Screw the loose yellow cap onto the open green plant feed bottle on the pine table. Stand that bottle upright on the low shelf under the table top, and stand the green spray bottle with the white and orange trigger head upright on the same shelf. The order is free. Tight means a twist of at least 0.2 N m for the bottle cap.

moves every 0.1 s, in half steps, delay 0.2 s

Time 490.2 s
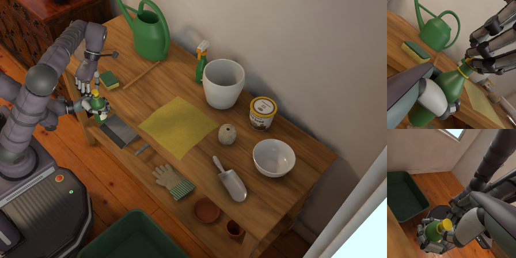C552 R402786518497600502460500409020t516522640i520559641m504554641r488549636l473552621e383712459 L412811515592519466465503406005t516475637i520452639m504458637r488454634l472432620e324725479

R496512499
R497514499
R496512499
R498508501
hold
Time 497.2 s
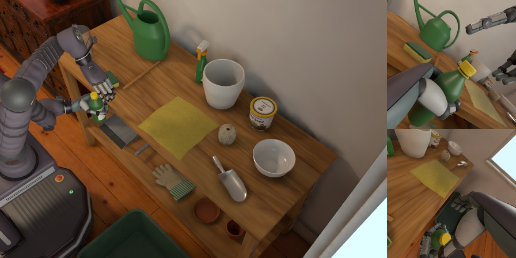C552 R414780519486596523578525443114t515476637i521610641m504610640r487609636l472610618e368703432 L409812515591521464462504407006t516476638i521452639m504458637r488453635l471432620e324725478

R639488499583478497500 L475510502499508504500
R641496505587480487500 L475512502497508503500
R642508513587488477500 L473516503497508503500
R639522522585496471500 L474518505497508503500
R633538531579508467500 L473520507497508503500t501484497r501503499l501502499
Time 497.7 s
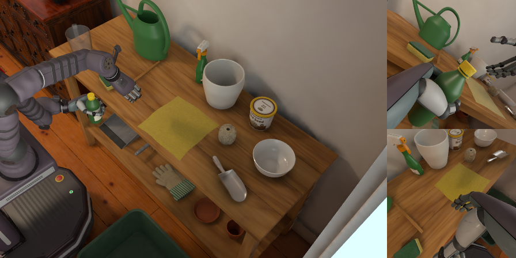C552 R439777522475570567584550478114t515476637i521610641m504610641r487610636l472611618e365703428 L404815515589523460458502409006t516475638i521452639m504458637r487453635l471433620e325725480

R627552539573518467500 L474524511497508503500e525522511
R619562550565530467500 L475528513497508503500
R607568561555536469500 L475530515498508501500
R597572573545544470500 L476534517
R588574584533552472500 L475538519497506499500
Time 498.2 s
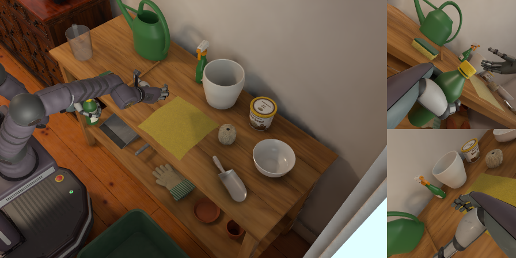C552 R464782530489536593592538496114t515476637i521610641m504610641r487610636l472611618e383712426 L400819517586524455454499411006t515475638i521452639m504458637r488454635l471432619e328728482

R582572591520562472500 L473544526497506499500
R575570597506570473500 L472550531499506496500e556568523
R565562596491576473500e555586667 L472556535e562582526
R552554592479580475500e538590673 L471562539500502494500e563592531
R537546578474576479500 L472562541500502494500e560594534
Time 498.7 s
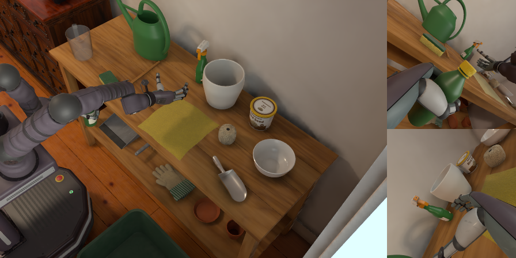C552 R487795547533512594592520466114t515476637i521610641m504610641r487610636l472611618e405730451 L395828521584522451450499414006t515475638i521452639m504458637r488454635l471432619e340740487

R523540562474566486500 L474560541500500494500
R515534545480552492500 L478552535502500493500r500503498l501502500
R510528530487538494500 L481544530
R506520519494524496500 L486530522
L492516513501500497500
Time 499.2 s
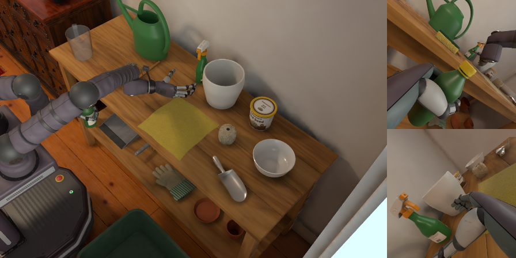C552 R497803558570517570570503429114t515476637i521610641m504610641r487610636l472611618e408743473 L391839528585518450449501414006t515475638i521452639m504458637r488454635l471432619e349754493

R499502504499506498500
hold
hold
hold
hold
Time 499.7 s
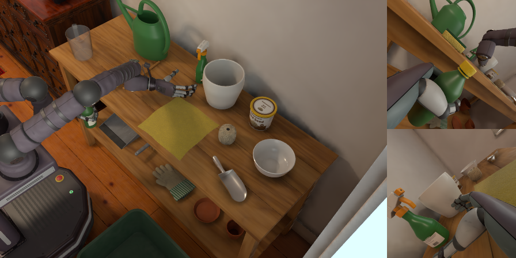C552 R499805560577518561562500422114t515476637i521610641m504610641r487610636l472611618e408748480 L390843531585517450449502414006t515475638i521452639m504458637r488454634l472433619e352760496

hold
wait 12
Li499508498r501503498l500502500
hold
hold
hold
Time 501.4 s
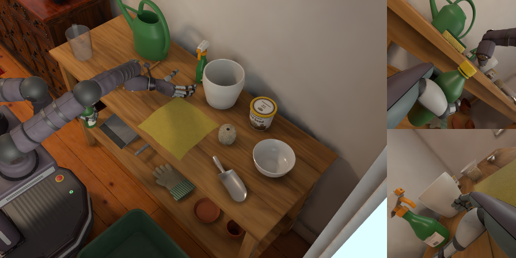C552 R499806560577518561562500422114t515476637i521610641m504610641r487610636l472611618e408748480 L390843531585517450449502414006t515475638i521452640m504458637r488454633l472433620e352760496

hold
hold
Li499510496r500501499
hold
hold
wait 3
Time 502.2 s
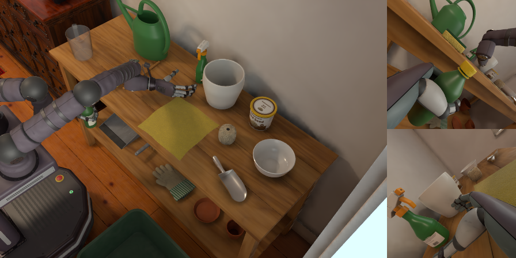C552 R499806560577518561562500422114t515476637i521610641m504610641r487610636l472611618e408748480 L390843531585517450449502414006t515475638i521452639m504458637r488454633l472432620e352760496

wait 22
Lt503484497i499508497r500501500
hold
hold
hold
hold
hold
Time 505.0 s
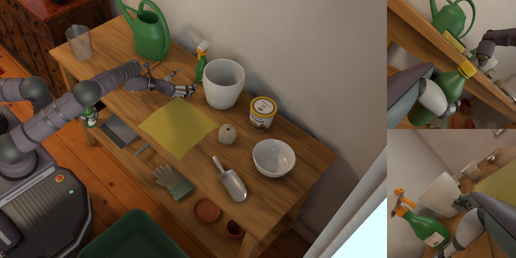C552 R499806560577518561562500422114t515476637i521610641m504610641r487610636l472611618e408748480 L390843531585517450449502414006t516475638i521452639m504458637r488454633l472432620e352760496

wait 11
R505498513500506500500t500512503i500494500m500495500r500495500l501496502
R512500528500508500500
R524502547500502500500t500510502i500495500m500495500
R536506555500492500500t500505500i500495500m500495500r500495500l500493501
R547504558500480500500t500503500i500495500m500495500 L497498499
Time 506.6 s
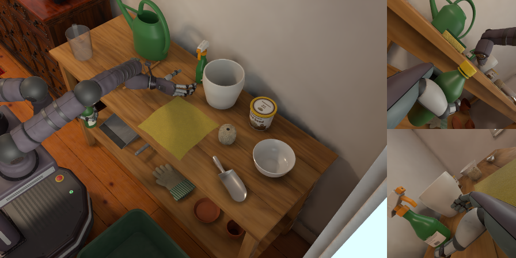C552 R501806564579518559560500420102t515487640i521604641m504605640r487605636l472607620e407752484 L390843531585517450449502414005t516475638i521452639m504458637r488454633l472432620e352760496

R554504560500470500500t500504500i500495500m500495500r500495500l500495500
R559502556500464500500t500504500i500495500m500495500r500495500l500496500
R560502553500460500500t500504500i500495500m500495500r500495500l500495500
R559502550500462500500t500503500i500495500m500495500r500495500
R553500545500466500500t500504500i500499500m500495500r500495500l500496500
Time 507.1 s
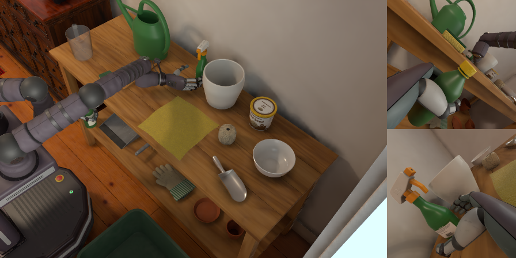C552 R511807576567518572574500432088t515493640i521596640m504597640r488598636l473598621e409761487 L389843531585517450449502414005t516475638i521452639m504458637r488454633l472432620e352760496

R548500541500470500500t500504500i500501500m500495500r500495500l500496500
R545498533499476498500t500504500m500501500r500501500l500496500
R538498525499482498500t500505500l500496500
R527496518499488498500r500503500l500496500
R518496509t500504500l500496500
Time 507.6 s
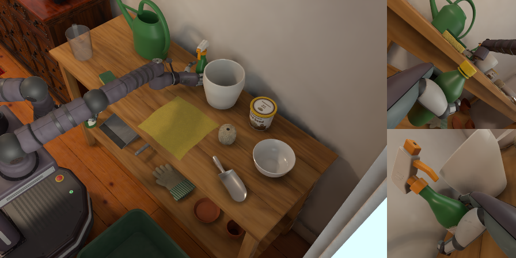C552 R520808585552518584585500447080t515499640i521596640m504593641r487595636l473591621e410772490 L390843531585517450449502414005t516475638i521452639m504458637r488454633l472432620e352760496

R510496503l500496500
Rt500502500l500496500
R501496497l500496500
Rt500499500i500498500m500499500l500506500
Rt500509500i500492500m500496499r500498500
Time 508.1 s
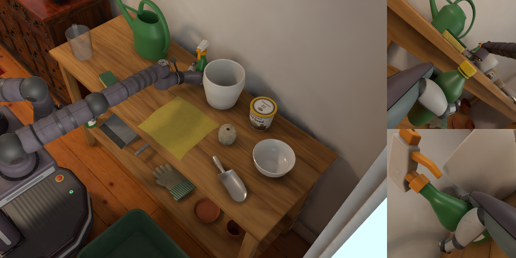C552 R523808586549518585587500450077t515503640i521596640m504594641r488596636l473585621e409777493 L390843531585517450449502414005t516475638i521452639m504458637r488454633l472432620e352760496

Rt501522499i500486500m500493499r500497500
Rt502532496i500482499m500490499r500495500l500500499
Rt502526495i500484499m500490499r500495500l500496500
Rt501517495i500488498m500490499r500495500l500494500 Lt501484497i499507498
Rt500511496i500491498m500491499r500495500l500492500
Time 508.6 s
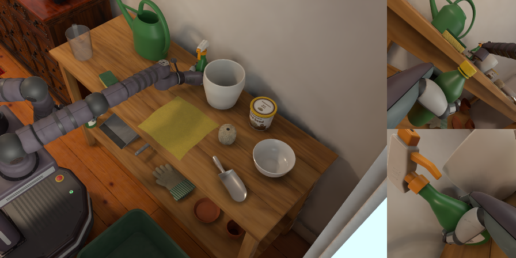C552 R523808586549518585587500450034t517531637i521576640m504583640r488591636l473590620e409777493 L390843531585517450449502414005t516475638i521452639m504458637r488454633l472432620e352760496

Ri500493499m500493500r500495500l500493500
Rt500506498i500495499m500494499r500495500l500494500
Rt501511497i499490498m500489499r500495499l500498500
Rt501512496i499489498m500489499r500495499l500498500
Rt501512496i500490498m500490499r500496500l500498500
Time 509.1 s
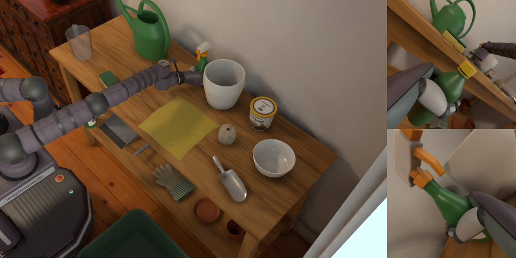C552 R523808586549518585586500450011t517541634i521564637m504570638r488583636l472582621e409777493 L389843531585517450449502414006t515475638i521451640m504458637r488454633l471432620e352760496

Rt501514495i500491499m500493500r500496500l500497500
Ri500491499m500495500r500496500
Rt502515495m500496500r500496500l500497500
Rt502515494i499489497m500497499r500496500 Li499509497
Rt502516494i499488497r500496500l500496500
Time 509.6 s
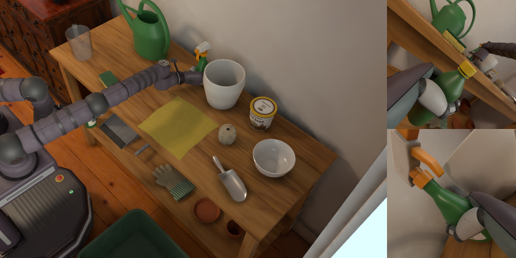C552 R523808586549518585586500450001t516543635i521561638m504559638r488576635l472582620e409777493 L389843531585517450449502414006t515475638i521451640m504458637r488454633l471432620e352760496

Rr500496500
Rt502516493m500498500r500497500
Rt502517493r500497500
Rr500497500
Rr500497500
hold
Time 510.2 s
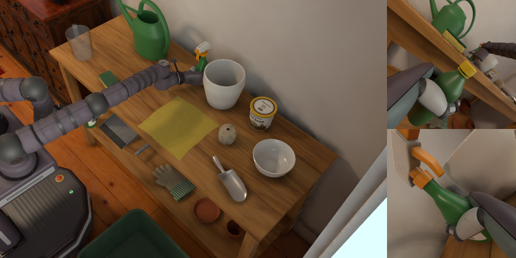C552 R523808586549518585586500450000t517543635i520560638m504557638r488570635l472581620e409777493 L389843531585517450449502414006t515475638i521451640m504458637r488454633l471432620e352760496

Rt502518492i500488496m500498499r500497499
hold
hold
R495496498
hold
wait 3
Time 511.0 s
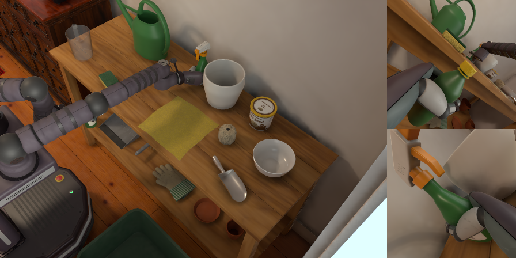C552 R523808586549518585586500450000t517544635i521559638m504557638r488569635l472581620e409777493 L389843531585517450449502414006t515475638i521451640m504458637r488454633l471432620e352760496

R485484501
R474472505
R460456505500502500500
R448442501
R440442486501506502500 Lt503484497
R437446469501508502500
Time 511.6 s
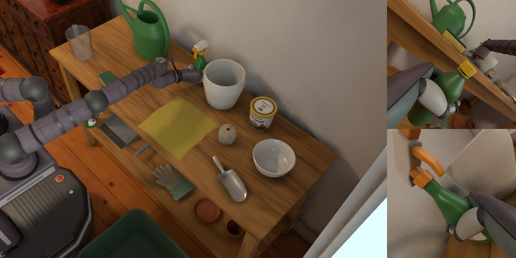C552 R518803587550517585586500449000t516544635i521559638m504557638r488569635l472581620e409769490 L390843531585517450449502414006t515475638i521451640m504458637r488454633l471432620e352760496

R439460445499510503500
R443470424499512503500
R449484401499516503500
R454492383497518503500
R457500369497520503500
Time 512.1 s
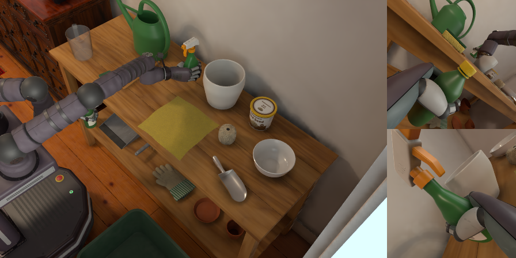C552 R509796578555517582583502444000t516544635i521559638m504557638r488569635l472581620e409754482 L390843531585517450449502414006t515475638i521451640m504458637r488454633l471433620e352760496

R461502361495522504500
R465506355494522502500
R469508354494524502500
R471508353494524502500
R471506353492524503500
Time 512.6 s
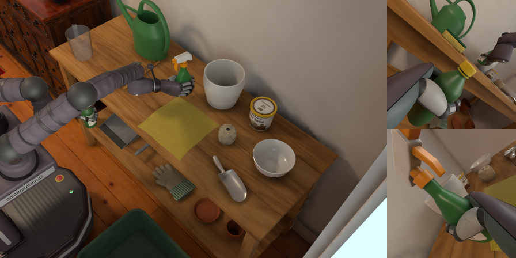C552 R501798549566520572573502432000t516544635i521559638m504557638r488569635l472581620e407736465 L390843531585517450449502414006t515475638i521451640m504458637r488454633l471433620e352761496

R472504351492524503500e482458434
R471502352492524503500
R471500352492524503500
R467496353491524503500
R465492354492524503500
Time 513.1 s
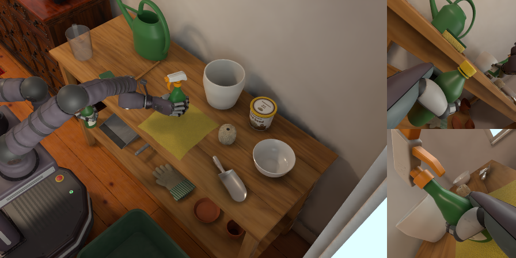C552 R497799523576522561563500422000t516544635i521559638m504557638r488569635l472581620e404729455 L390843531585517450449502414006t515475638i521451640m504458637r488454633l471433620e352761496

R465492354492526501500
R463492354494524500500
R461494355494524500500t502519491m500499500r500498500l501496500
R457498354496522499500
R455506355499520498500
